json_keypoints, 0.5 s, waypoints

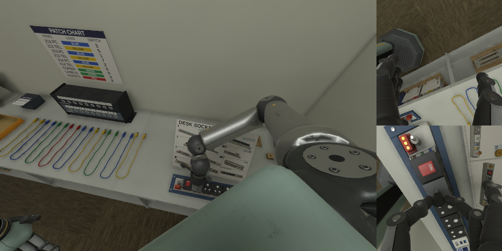R 316 -208 91, 3 -5 -100, 53 -84 6, 15, tips 0 -18 144, 23 78 145, 0 14 146, -23 87 141. L 402 384 209, -1 -1 -100, 96 26 -1, 126, tips 0 76 145, 23 -74 147, 0 -74 147, -23 -74 147. Base. Head -30 50. Camera 123 -36 838, 55 -32 -77, -50 -87 0
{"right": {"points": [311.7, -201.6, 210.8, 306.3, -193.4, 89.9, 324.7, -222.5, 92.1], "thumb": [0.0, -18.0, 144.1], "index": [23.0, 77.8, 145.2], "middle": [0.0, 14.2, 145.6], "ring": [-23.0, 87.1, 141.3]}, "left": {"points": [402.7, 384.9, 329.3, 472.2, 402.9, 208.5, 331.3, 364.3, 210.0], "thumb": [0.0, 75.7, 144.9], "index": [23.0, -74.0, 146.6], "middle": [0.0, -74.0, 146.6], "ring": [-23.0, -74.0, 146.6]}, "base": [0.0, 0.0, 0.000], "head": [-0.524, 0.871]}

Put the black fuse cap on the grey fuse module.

{"right": {"points": [311.3, -202.3, 207.4, 309.9, -199.5, 87.0, 320.9, -216.9, 88.2], "thumb": [0.0, 1.0, 136.1], "index": [23.0, 77.7, 145.2], "middle": [0.0, -14.7, 130.5], "ring": [-23.0, 88.3, 140.8]}, "left": {"points": [401.9, 383.5, 330.3, 471.4, 401.6, 209.5, 330.5, 363.0, 211.0], "index": [23.0, -74.1, 146.5], "middle": [0.0, -74.1, 146.5], "ring": [-23.0, -74.1, 146.5]}, "base": [0.0, -0.1, 0.000]}
